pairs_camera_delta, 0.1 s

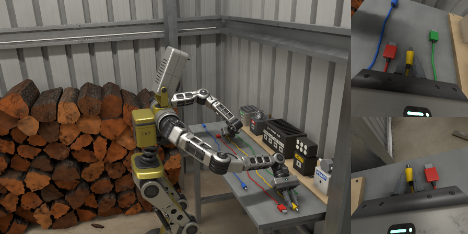R 513 381 1381, 20 85 -49, -97 12 -19, 18. L 339 118 2109, -14 33 93, 98 -12 19, 18. Base. Camera 882, -5 -94 -35

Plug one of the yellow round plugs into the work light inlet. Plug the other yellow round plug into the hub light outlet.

R: position x=-2 y=-27 z=-9 rotation rx=+0.0 ry=-0.4 rz=-0.2 grip=-18 | L: position x=-1 y=-26 z=-11 rotation rx=+0.0 ry=+0.5 rz=+0.1 grip=-18 | base forward=+0 left=+0 turn_left=+0.0
